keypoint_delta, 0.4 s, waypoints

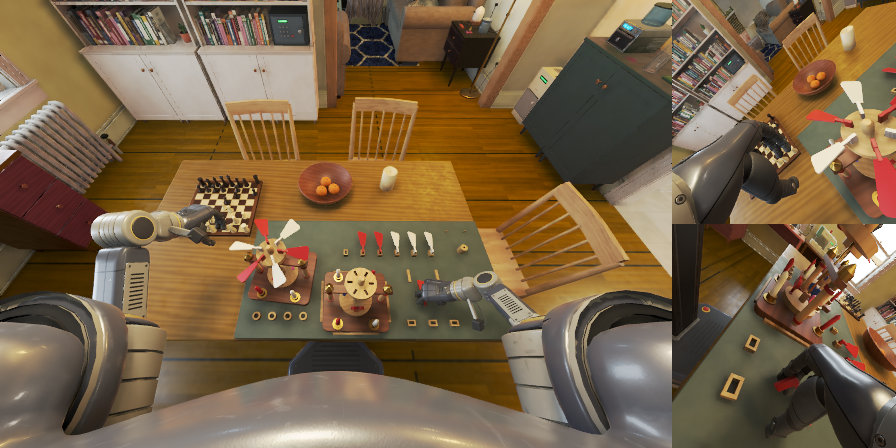R 322 837 189, 0 100 0, -98 0 19, 47, tips 9 -4 124, 19 68 129, 4 47 118, -10 43 55, -22 42 50. L -341 554 312, 0 100 0, -18 0 -98, 36, tips 15 -21 125, 24 -72 126, 6 -72 125, -10 -40 66, -21 -39 60. Base. Head 0 58. Camera 872, 0 85 53, 100 0 0

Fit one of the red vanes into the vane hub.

R474500505505501499496501501t500500500i500504500m500500501r500500500l500500500 L500500500499500496501500505t500500500i500500500m500500500l499500500 B500500500
